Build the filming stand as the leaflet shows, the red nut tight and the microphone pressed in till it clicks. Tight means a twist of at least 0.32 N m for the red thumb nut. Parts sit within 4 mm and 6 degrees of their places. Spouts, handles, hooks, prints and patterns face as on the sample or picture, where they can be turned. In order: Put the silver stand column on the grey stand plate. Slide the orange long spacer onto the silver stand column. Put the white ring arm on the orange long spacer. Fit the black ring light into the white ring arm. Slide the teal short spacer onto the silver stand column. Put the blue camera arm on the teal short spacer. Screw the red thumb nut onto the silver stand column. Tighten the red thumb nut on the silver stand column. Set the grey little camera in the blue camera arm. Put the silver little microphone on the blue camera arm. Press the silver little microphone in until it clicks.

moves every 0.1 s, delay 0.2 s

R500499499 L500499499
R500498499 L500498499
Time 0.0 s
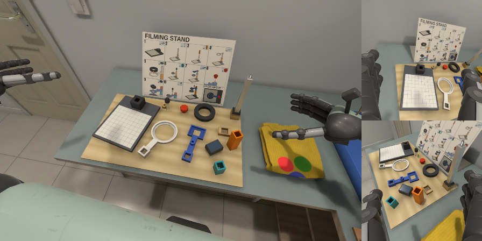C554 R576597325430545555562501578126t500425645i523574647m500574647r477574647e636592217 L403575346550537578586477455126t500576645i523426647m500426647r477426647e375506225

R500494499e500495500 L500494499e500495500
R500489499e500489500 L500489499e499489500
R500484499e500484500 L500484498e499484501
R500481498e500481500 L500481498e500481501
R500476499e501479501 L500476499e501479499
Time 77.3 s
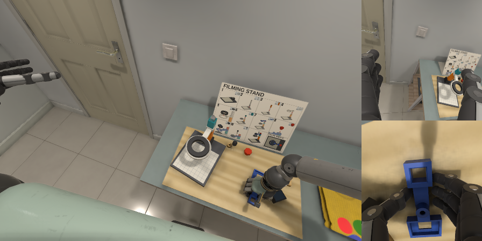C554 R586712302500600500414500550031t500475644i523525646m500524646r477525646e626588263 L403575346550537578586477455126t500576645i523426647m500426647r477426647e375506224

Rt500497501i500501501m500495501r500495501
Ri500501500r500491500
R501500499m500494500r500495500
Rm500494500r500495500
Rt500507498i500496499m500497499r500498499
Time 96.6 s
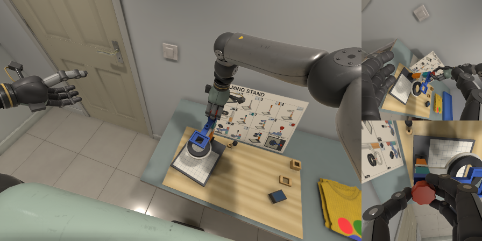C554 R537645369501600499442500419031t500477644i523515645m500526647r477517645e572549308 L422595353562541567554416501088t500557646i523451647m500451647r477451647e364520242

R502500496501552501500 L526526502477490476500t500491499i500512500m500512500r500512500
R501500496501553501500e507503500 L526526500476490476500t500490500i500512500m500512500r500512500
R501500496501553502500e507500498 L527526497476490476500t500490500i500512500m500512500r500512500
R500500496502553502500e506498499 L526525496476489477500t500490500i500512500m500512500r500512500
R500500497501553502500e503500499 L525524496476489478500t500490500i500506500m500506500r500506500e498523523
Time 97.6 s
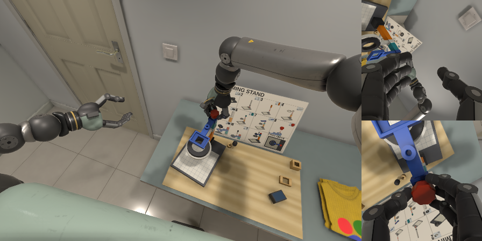C554 R537644367501600507450495587031t500477644i523515645m500527647r477517645e579549307 L450623351572536559463449577038t500532645i523476647m500476647r477476647e360545266

R499499498502552501500e492502501 L523521489475488478500t500497500i500501500m500501500r500501500
R500500498501544501500 L522521488475488478500t500496500
R500500499501534501500t500507499m500488497 L521520488475488479500t500496500
R501499499501519501500t500502499m500496499r500499500 L520519488475487479500i500501499m500501499r500501499
Rt500499500m500501500r500501500 L520519487475487479500t500499500i500499500m500499500r500499500
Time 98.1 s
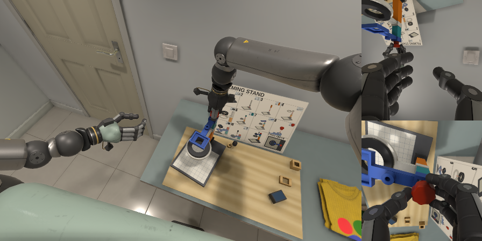C554 R536645367505600507533492594032t500477644i523515645m500527647r477517645e577551307 L462636346574534559435509576031t500527645i523478647m500478647r477478647e362558276

R502499498500501500500i500501500 L518519487475487479500t500499500
R501499498500498500500i500502500m500501500r500501500 L517518486476487479500
R501499498500485500500t500499500r500502500 L517518485475486479500
R501499498500471499500t500497500i500504500m500503500r500503500 L516517486476486480500
R502498498499457499500t500492500i500510501m500507500r500509501e499487500 L515517485476486479500
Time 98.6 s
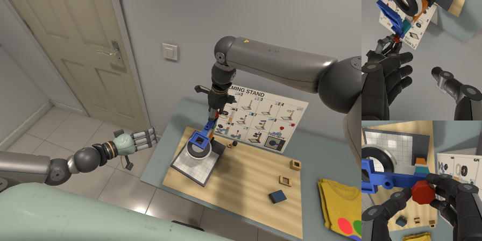C554 R536645367504600507530492595035t500475644i523516645m500529647r477519645e578551307 L472647339571533562435565540030t500525644i523477647m500477647r477477647e367571282

R502498498499447499500t500488500i500515501m500511500r500512501 L514517484476486479500
R502498499499444498500t500492500m500507500r500511501 L513517483476485480500
R502499499499442498500m500502499 L513517483476485480500
R502499500499442499500m500498499e493485500 L513517483476485479500
R502499500499442499500m500497500r500502500 L512517484476484479500e513524501
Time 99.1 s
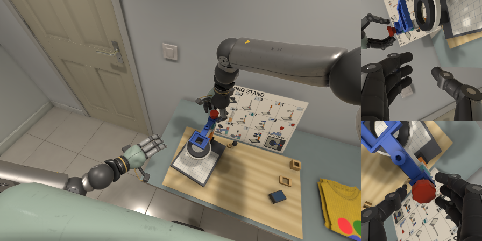C554 R536645367501600507440495580054t500466645i523531646m500538647r477531646e578545307 L479657331567535566463592488030t500525644i523477647m500477647r477477647e372585284

R502499500499443498500m500497500 L512517485476484480500
R501499500499443498500 L512518485477484480500
R501499500499443499500m500498500 L513520486477483480500
R500498501499443499500 L514521488477482481500
R500499501499445498500i500501500 L514522489478482481500
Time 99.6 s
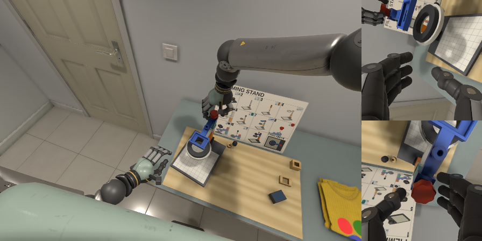C554 R537645368498600502402499483051t500465645i523532646m500534646r477533646e572537307 L486667323561540569511581443030t500525644i523477647m500477647r477477647e379599282

R500499500499445498500e486500501 L514522490479482481500
R500499499499446499500e492508502 L515522492479483482500
R499500499499446499500e493513503 L516524493479483483500
R499500500499445498500e493514503 L518525497479482483500
R500500499499443498500e495512502 L519527499480482483500
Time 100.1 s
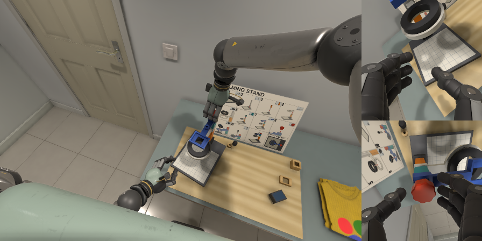C554 R537645369501600498465499406050t500465645i523533646m500533646r477533646e566537308 L493680319553549570556542428030t500525644i523477647m500477647r477477647e389612278

R499500498499443498500e497512502 L518524504484486486500
R499499498499443498500e498509501 L517521507487489489500
R499499497499443498500e498505501 L517519510491492492500e517510506
R499499497499442499500e499500500 L516517512494495495500
R500499498499442499500e500498500 L516514515496497497500
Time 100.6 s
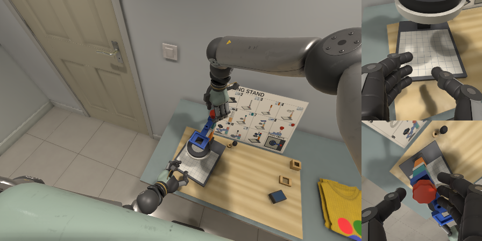C554 R536644369506600500566495425050t500465645i523533646m500533646r477533646e565541308 L503693322548556567579505439030t500525644i523477647m500477647r477477647e399620277

R500500497499442498500e501499500 L515513516497498499500
R500499496499443498500e504496499 L512509514
R500498496499444499500t500501500r500499500e502492499 L508506510
R500498497499450499500t500504500i500497500m500496500r500497500 L505506505
R500499497499460499500t500503500i500499500m500499500r500498500 L502507501
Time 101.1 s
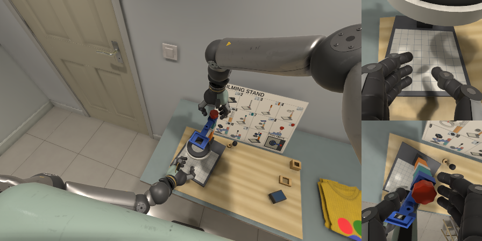C554 R535645368507600504597492523050t500465645i523533646m500533646r477533646e566538307 L509700330547558567581500442030t500525644i523477647m500477647r477477647e407623280

R500500497500476499500t500500501r500499500 L500508498
Rt500500501 L500507499
Rt500505499i500498500m500497500r500497500 L501505499
Rt500501500i500500501m500499500r500499500 L501504499
Rt500502499 L501504500
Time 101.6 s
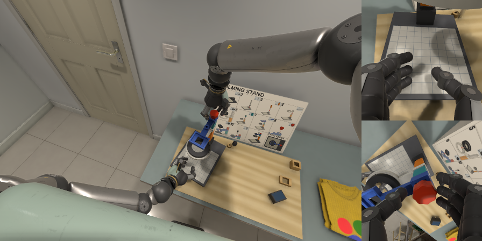C554 R535645368507600506581491559046t500468645i523531646m500532646r477531646e566535307 L510705331548558566581500442030t500525644i523477647m500477647r477477647e409625280

Rt500499500i500499500m500499500 L501504500
L501504499500500500500
hold
R501499499i500499500m500498500
hold
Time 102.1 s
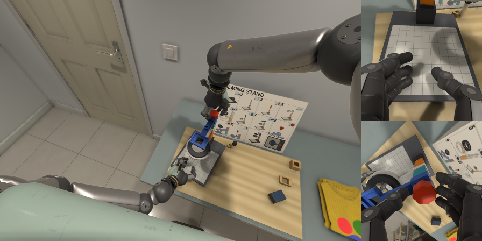C554 R535645368507600506581491558044t500469645i523530647m500531646r477530646e566535308 L510706332548557567581500442030t500525644i523477647m500477647r477479645e410625280

Lr500497502
Rt500501500i500499500m500499500r500499500 Lr500496502
R502499499t500504500i500496500m500499500r500496500 L499505498
R504499500t500507500i500495500m500499500r500492500 L499507499r500495502
R504499500t500504500i500495500m500500499r500495500 L500508499r500495503
Rt500504500i500495500m500501500r500495500 L500509498r500494503
R502500500500511501500t500504500i500495500m500501500r500496500
R502500500500525501500t500504500i500496500 Lr500493504
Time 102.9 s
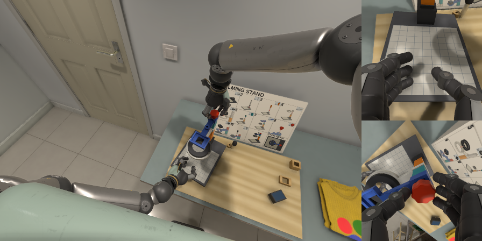C554 R536645368507600506581491558039t500474645i523525647m500530646r477524646e566535308 L511706332547557567581501442030t500525644i523477647m500477647r477479645e411626280

R501500500500539501500t500502500i500499500m500498500r500499500 L499510497
R501500500501549501500t500506498i500498499m500495499r500497499 Lr500492504
R501500500501554501500t500510497i500495499m500492499r500495499
R502500500501555502500t500512496i500494498m500492499r500494498 Lr500491504
R502500500501555502500m500491499
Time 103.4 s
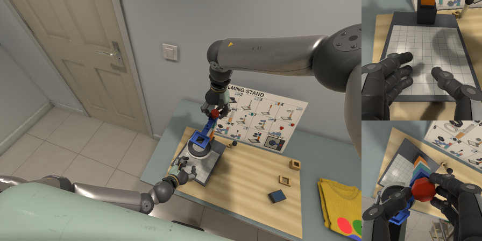C554 R536645368508600503600492498035t500477644i523521646m500530646r477520646e567542309 L511706333547557567581501442030t500525644i523477647m500477647r477479646e411626280

R502500500501555501500i500494498r500497499 Lr500490504
R501500499501555501500t500510497m500490498
R501500499501555502500e503507499 Lr500490504
R501500499500554502500i500495499e501500501 Lr500489504
R500500498500554502500
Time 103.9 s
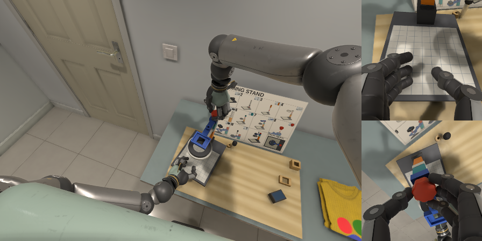C554 R537645369505600499547497412033t500479644i523519646m500530647r477514644e569549309 L511705332547557567581501442030t500525644i523477647m500477647r477479646e411626280

R499501497501555502500e508502499 L498510498
R499500497501554502500e509498499 Lr500488504
R498500497500555502500e507501500
R498501497500555502500e508503500
R497501496500554502500t500513496i500498499m500493499
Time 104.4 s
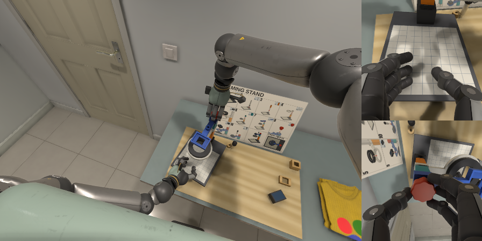C554 R537645369500600500448500415033t500477645i523518646m500528646r477514644e572549308 L510705332547557567581501442030t500525644i523477647m500477647r477478646e410626280

R496501496500555502500e508505499 Lr500488504
R496501497501555502500m500494499e507500499 Le502500502
R496500497501553502500e506499499
R496501497501555503500e506500499 Lr500488504
R496501497500555502500m500493498e502501499 Le501501499
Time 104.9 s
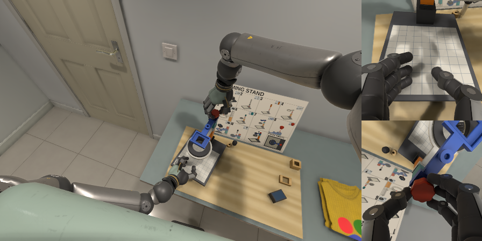C554 R537644369498600504400498502033t500477645i523517646m500528647r477514644e577550308 L510705332547557567581501442030t500525644i523477647m500477647r477477646e410625281

R496501497500554502500m500491498e499503500
R496500498501555502500e500502501
R497500499501554502500t500510496i500496499e498499501 Lr500488504
R498500499501553502500e496500500 Lr500487504
R499500499501546501500e495498502
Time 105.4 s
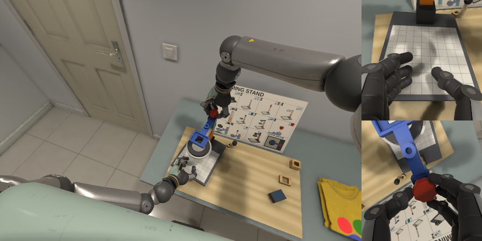C554 R537645369500600507452494588033t500479644i523519646m500530647r477514644e578550308 L511705332547557567581501442030t500525644i523477647m500477647r477477646e411626281

R499500500501537501500t500508497i500497499m500491498
R499500501500523501500t500504499i500499500m500496499
R500500500500509501500t500499500i500501500m500501500
R501500500r500501500
Rt500499500i500501500m500501500r500502500
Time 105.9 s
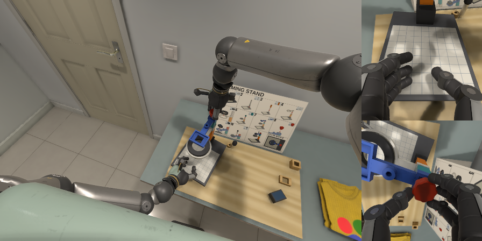C554 R536645369503600508516492598034t500479644i523519646m500531647r477514644e577551308 L511705332547557567581501442030t500525644i523477647m500477647r477477646e411626281

Rt500499500i500501500m500501500
Rt500498500i500503500m500502500r500503500 Lr500486504
Rt500492500i500509500m500505500r500508501
Rt500487500i500513500m500508500r500515501
Rt500487500r500514502
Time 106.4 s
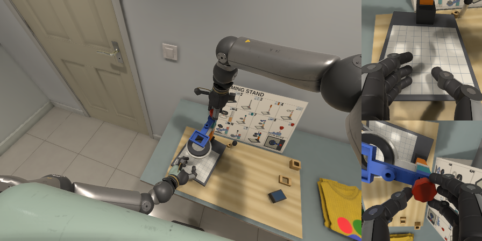C554 R536645369503600508517492598041t500475644i523523646m500534647r477518645e577551308 L511705332547557567581501442030t500525644i523477647m500477647r477477646e411626281

Rt500493500m500503499r500510501
Ri500502501m500499500r500505501
Rt500500501
Rm500498500
R500500500500499500500t500501500m500497500r500501500
R500500500500488499500m500497500e499494501 Lr500485504
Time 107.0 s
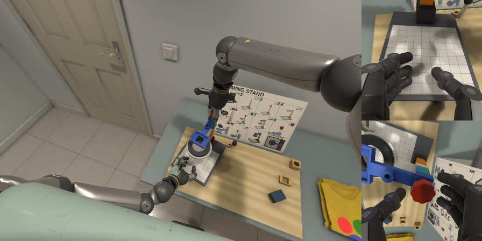C554 R536645369503600508517492598055t500465645i523533647m500538647r477532647e577551308 L511705332547557567581501442030t500525644i523477647m500477647r477477646e411626281

R500500500500474499500m500497500
R500499500499460499500m500497500
R501499500499449499500
R500500500499444498500e497485500
R500500500499444498500
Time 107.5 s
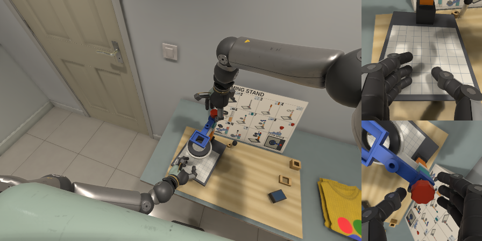C554 R536644369500600508460493591051t500466645i523533647m500534647r477533647e577546308 L511705332547557567581501442030t500525644i523477647m500477647r477477647e411626281

R499500500499443498500
R499500500499442499500e490485500
R500499500499442499500
R501499500499443498500
R500500500499444498500
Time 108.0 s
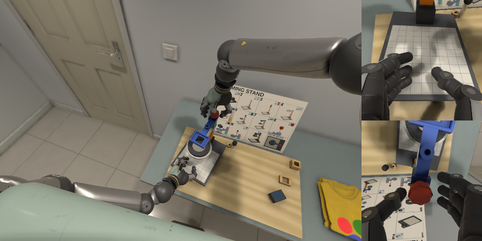C554 R536645368497600503400497508050t500466645i523533647m500534647r477533647e573538308 L511705332547557567581501442030t500525644i523477647m500477647r477477647e411626281

R500500500499446499500 Lr500485504
R500500500499445499500e489499501
R500500500500445498500e493506502
R501501499500447498500e496508502
R501500499499446499500e494508502
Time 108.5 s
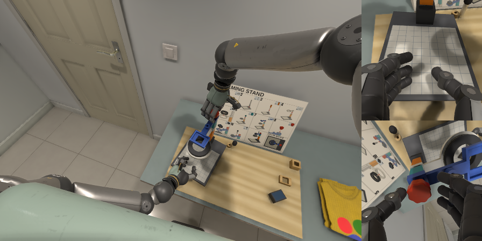C554 R536645369500600499444499417050t500466645i523533647m500534647r477533647e566536308 L511705332548557567581501442030t500525644i523477647m500477647r477477647e411626281

R500500500499445498500e496511502
R500500500499443498500e496512502
R501500500499442498500e500508501
R501500500499443499500e500507501
R501500499499444498500e501502500
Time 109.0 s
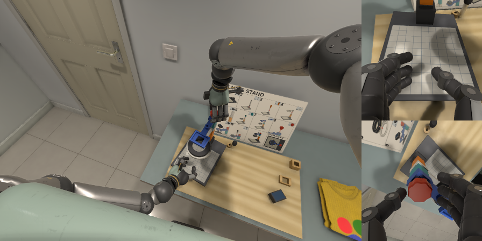C554 R536645368505600499545497411050t500466645i523533647m500534647r477533647e565540309 L511705332548557567581501442030t500525644i523477647m500477647r477477647e411626281

R500500500499443498500e499500500
R500500500499443498500e500499500
R500499500499443499500e504495499
R500500500499443499500
R500500500499444499500
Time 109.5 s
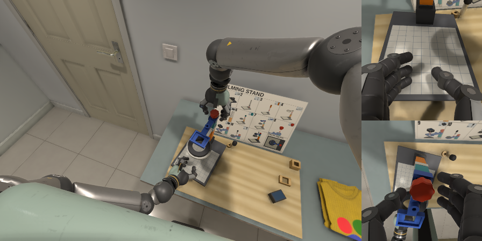C554 R537645368508600503600493498050t500466645i523533647m500534647r477533647e566540309 L511705332548557567581501442030t500525644i523477647m500477647r477477647e411626281

R499500500500448499500t500503500i500497500m500497500r500497500 Lr500485503
R500500500500457499500t500502500i500498500m500499500r500499500
R500499500500471499500t500507499i500496499m500497499r500497499
R500499500500488500500t500502500i500498500m500497500r500498500
Rt500503500i500497500m500498500r500498500
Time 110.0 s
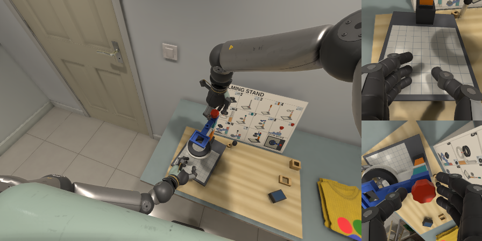C554 R536645369506600507567491574046t500468645i523531647m500532646r477531646e565532308 L511705332548557567581501442030t500525644i523477647m500477647r477477646e411626281

Rt500499500i500499500
Ri500501500
Ri500501500 Lr500485504
hold
R500501500
hold
R500501500
hold
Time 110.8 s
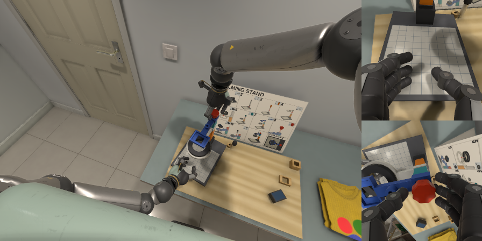C554 R536645369505600507565491575043t500469644i523529647m500530646r477529646e565532308 L511705332548557567581501442030t500525644i523477647m500477647r477477646e411626281

hold
R502500502t500501500i500498500m500499500r500499500
R503500503t500504500i500495500m500495500r500496500
Rt500508500i500495500m500492500 Lr500486504
R501499500500502500500t500504500i500495500m500495500r500496500
R501499500500514500500t500501500i500495500m500495500r500496500
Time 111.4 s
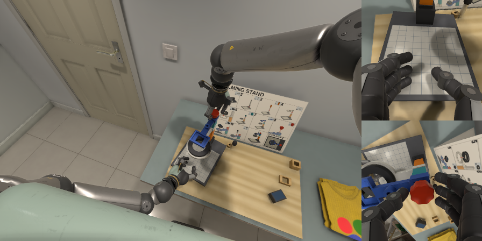C554 R537645369506600507565491575039t500471644i523527647m500528646r477527646e565533308 L511705332548557567581501442030t500525644i523477647m500477647r477477646e411626281

R501500501500529500500t500498500i500495500m500501500r500496500
R500500501500542501500r500496500
R500500501501551501500t500503500i500499500m500498500r500501500e504522503
R501500501501556501500t500509498i500498499m500495499r500499499
R502501499500557501500t500514496i500496498m500492498r500496498
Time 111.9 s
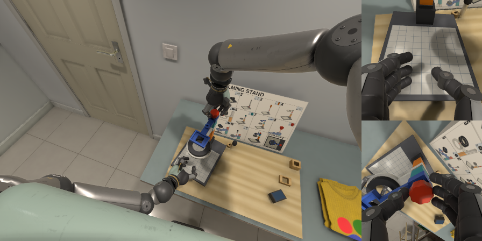C554 R537645370507600504594492534037t500471645i523520647m500526647r477522646e566539309 L511705332548557567581501442030t500525644i523477647m500477647r477477646e411626281

R501501500501556501500i500496498m500492498r500495499
R501500500501555501500t500511497i500496499m500490498
R501500500501557501500m500488498r500497500
R501500500500557501500i500498500m500487497e496508502
R501500500500557501500i500498500r500498500e497502501
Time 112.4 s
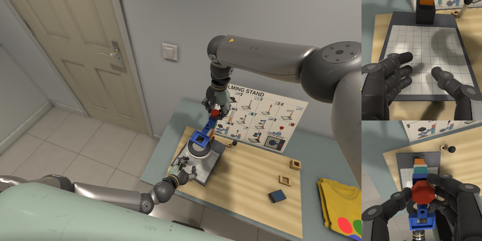C554 R537645370507600499575494434032t500477644i523516645m500527647r477518645e566549310 L511705332548557567581501442030t500525644i523477647m500477647r477477646e411626281

R501500500501556501500e503502500
R502500500501554501500
R502501500501554501500t500511497m500486496r500498499e508506499
R502500499501554501500
R501500499501554501500
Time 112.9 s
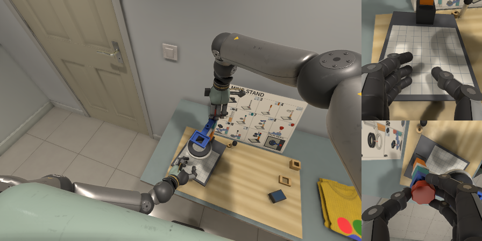C554 R537645370501600496479497402032t500477644i523515645m500526647r477517645e568551309 L511705332548557567581501442030t500525644i523477647m500477647r477477646e411626281

R502501499501555501500
R501501499501556501500
R501500499501556501500e513507497 Lr500485504
R501500499501555501500e511501498
R500500500501554501500
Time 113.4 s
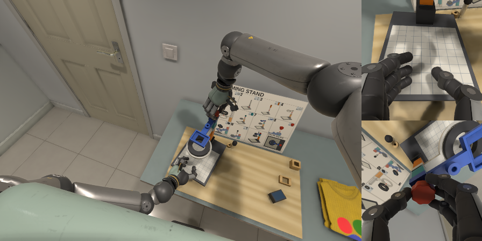C554 R537645370497600500405497469032t500477644i523515645m500526647r477517645e576556308 L511705332548557567581501442030t500525644i523477647m500477647r477477646e411626281

R500500500501553501500e505502500
R499500499500554501500e503497498
R499500499501554501500e501496501
R500500500501554501500e500494500
R500500500501554502500e499494501
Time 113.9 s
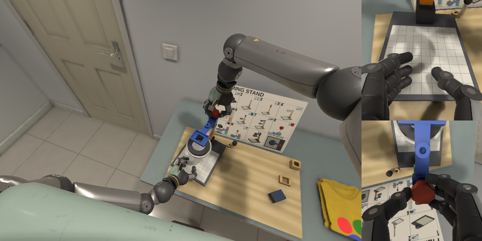C554 R537645369498600505425495566032t500477644i523514645m500526647r477516645e579556307 L511705332547557567581501442030t500525644i523477647m500477647r477477647e411626281

R499500500501550501500e494491502
R499500499501542501500e492488502
R499500500500530501500t500506499m500492499r500499500e494490501 Le501500500
R500500500500515501500t500501500m500499500r500499500
R501500499500504500500t500499500i500501500m500501500r500501500
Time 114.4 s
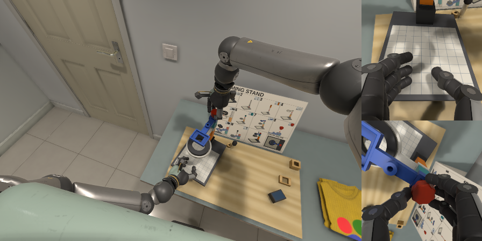C554 R537647369502600508504492600032t500477644i523514645m500526647r477516645e577553308 L511707332548557567581501442030t500525644i523477647m500477647r477477647e412627281

R501500500r500501500
Rt500499500i500502500m500501500r500502500
Rt500499500i500502500r500502500
Rt500495500i500505500m500504500r500505500
Rt500490500i500513501m500507499r500511501 Lr500486504
Rt500490500i500515501r500512501
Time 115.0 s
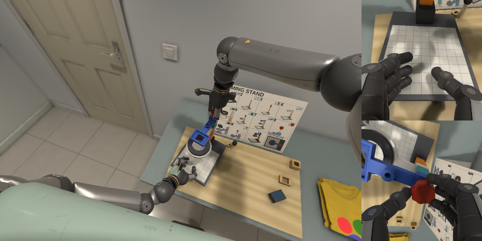C554 R537645369503600508511492599036t500475645i523516645m500529647r477519645e577550308 L511705332547557567581501442030t500525644i523477647m500477647r477477647e411626281

Rt500493500i500512501m500503499r500510501
Rt500497500
Rm500499500
Rm500499500r500502500
Ri500501500
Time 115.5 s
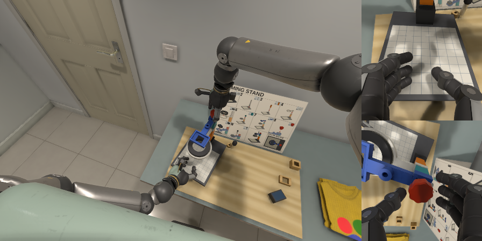C554 R537645369503600508511492599051t500465645i523532646m500534646r477532646e577551308 L511705332547557567581501442030t500525644i523477647m500477647r477477647e411626281

R500500500500493500500
R501500500500480500500
R501500500499465499500
R501499500499453499500e499487500
R500499500499445499500
R500500500499444499500
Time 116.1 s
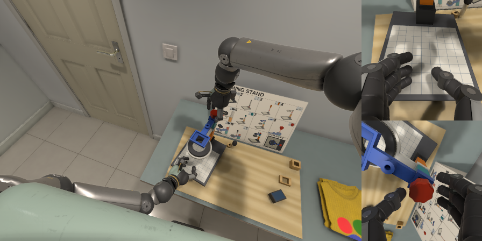C554 R537645369501600507472493596051t500465645i523532646m500534646r477533646e577547308 L511705332547557567581501442030t500525644i523477647m500477647r477477647e411626281

R500500500499444499500e493485500
R500499501500443499500 Lr500486503
R500499501499443499500
R500500501499443499500
R500500501499443499500
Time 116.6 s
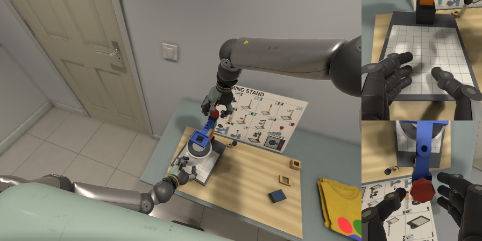C554 R537645369497600503403496522051t500465645i523533646m500534646r477533646e573539308 L511705332547557567581501442030t500525644i523477647m500477647r477477647e411626281

R500500500500444499500
R500499501500445499500e486496501
R500500500499446499500e489505502
R500501500499445499500e492513503
R500501500500446499500e495513502
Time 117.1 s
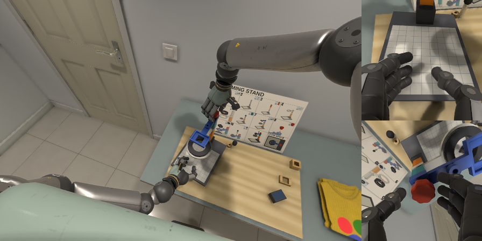C554 R538645370499600498434498425051t500465645i523533646m500534646r477533646e565537309 L511705332548557567581501442030t500525644i523477647m500477647r477477646e411626281

R500500500500446499500e495511501
R500500499499445498500e496513502 Lr500486504
R500500500499443498500e496513502
R500500500499443499500e498507501
R499501499499442499500e499500500
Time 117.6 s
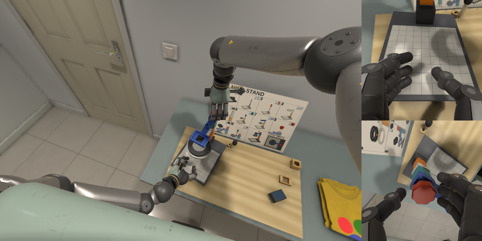C554 R537645370504600497530496405051t500465645i523533646m500534646r477533646e564543309 L511705332548557567581501442030t500525644i523477647m500477647r477477646e411626281

R499500499500443499500e501494499
R499499499500443499500e503495499
R501499499499442499500e505497500
R501500500499443499500
R500501499500444499500e504487498
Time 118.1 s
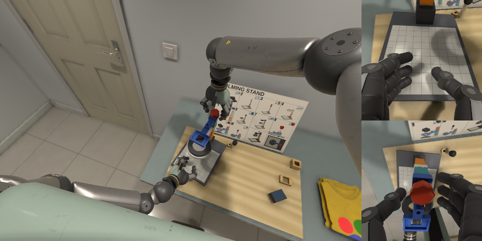C554 R537644370508600502598492484051t500465645i523533646m500534646r477533646e565541309 L511704332548557567581501442030t500525644i523477647m500477647r477477646e411625281

R500500498499445499500t500502500i500498500m500498500r500499500
R500499499499453499500t500501500i500500501m500499500r500500501
R500499500500466499500t500505499i500498500m500498500r500498500
R500500500500481500500t500501500i500499500r500499500
Rt500501500m500499500
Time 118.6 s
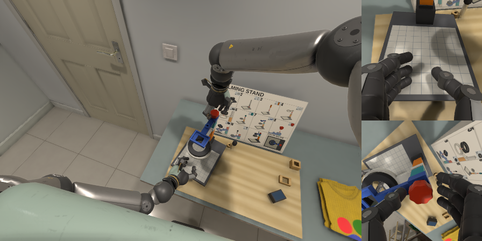C554 R537646369506600506569491572049t500466645i523532647m500533646r477533647e566534308 L511705332548557567581501442030t500525644i523477647m500477647r477477646e411626281

Rt500505500i500497500m500497500r500497500
R501500500500500500500t500501500i500499500m500499500r500499500
Rt500503500i500498500m500498500r500498500
Rt500501500
Rt500504500i500495500m500495500r500495500
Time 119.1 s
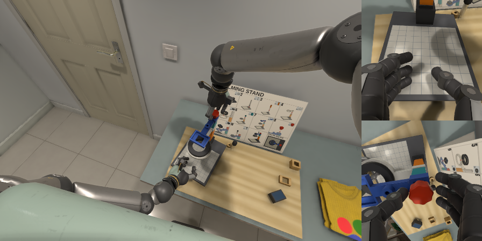C554 R537646370506600507561491579043t500470645i523530646m500530646r477530646e566534308 L511705332548557567581501442030t500525644i523477647m500477647r477477646e411626281

Rt500504500m500492500r500492500
Rt500501500i500495500m500495500r500495500
Rt500498500i500495500m500499500r500495500 Lr500486504
Ri500495500m500501500r500496500
Rt500503500i500499500m500499500r500499500
Rt500508498i500499499m500495499r500498499
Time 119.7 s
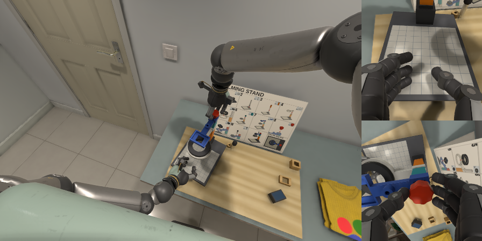C554 R537645370506600507561491579037t500470645i523523646m500526647r477523646e566534308 L511705332548557567581501442030t500525644i523477647m500477647r477477646e411626281

Rt500513497i500497499m500493499r500496499
Rt500513496i500496498m500492498
Rt500512497i500496499m500491498r500496499
Ri500497499m500488497r500497499
R500499499500503500500
